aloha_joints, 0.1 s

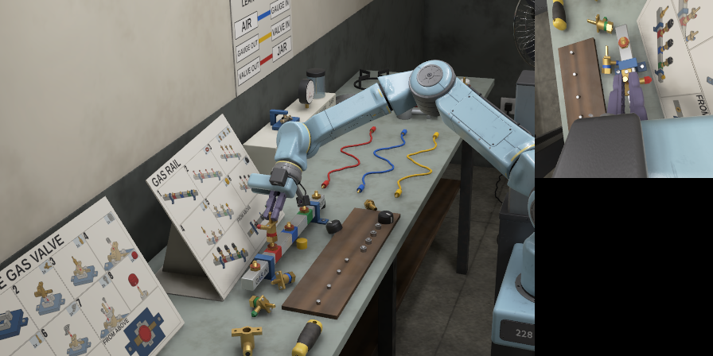R joints 131 66 56 80 -15 65 -113, 76 -602 129, 79 -3 -62, -4 -100 -1, 6. Torso joints 529. Base. Camera 1588 69 925, -84 -38 -39, -39 92 -5
[2.291, 1.154, 0.985, 1.389, -0.263, 1.130, -1.979, 0.09, 0.529, 0.000, 0.000, 0.000]

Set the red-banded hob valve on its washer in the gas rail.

[2.290, 1.160, 0.982, 1.390, -0.263, 1.124, -1.980, 0.00, 0.529, 0.000, 0.000, 0.000]
